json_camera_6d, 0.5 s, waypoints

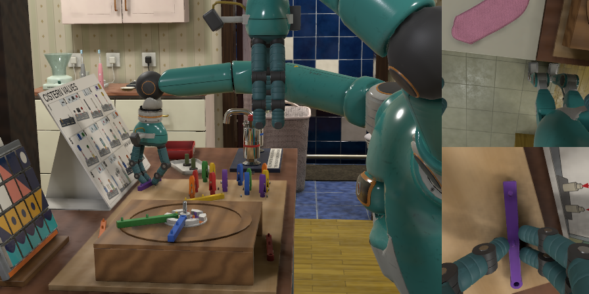R -178 79 1770, -3 97 23, -93 -11 36, 8, tips 0 -14 146, 12 11 147, -12 11 147. L 62 -52 935, 2 98 21, 5 -21 98, 126, tips 0 75 145, 12 -74 147, -12 -74 147. Base. Camera 466, -2 -98 -20
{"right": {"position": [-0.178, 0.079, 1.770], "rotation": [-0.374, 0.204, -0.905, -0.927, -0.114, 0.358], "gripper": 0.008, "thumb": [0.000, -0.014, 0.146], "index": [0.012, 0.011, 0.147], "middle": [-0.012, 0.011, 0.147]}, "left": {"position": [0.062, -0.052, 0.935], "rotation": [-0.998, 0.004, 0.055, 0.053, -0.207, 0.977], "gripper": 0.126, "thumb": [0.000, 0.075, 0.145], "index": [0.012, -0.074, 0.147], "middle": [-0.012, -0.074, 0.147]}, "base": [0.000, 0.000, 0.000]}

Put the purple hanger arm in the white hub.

{"right": {"position": [-0.178, 0.059, 1.766], "rotation": [-0.374, 0.204, -0.905, -0.927, -0.114, 0.358], "gripper": 0.000, "thumb": [0.000, -0.001, 0.140], "index": [0.012, 0.001, 0.142], "middle": [-0.012, 0.001, 0.142]}, "left": {"position": [0.062, -0.052, 0.935], "rotation": [-0.998, 0.004, 0.055, 0.053, -0.207, 0.977], "gripper": 0.126, "thumb": [0.000, 0.075, 0.145], "index": [0.012, -0.074, 0.147], "middle": [-0.012, -0.074, 0.147]}, "base": [0.000, 0.000, 0.000]}
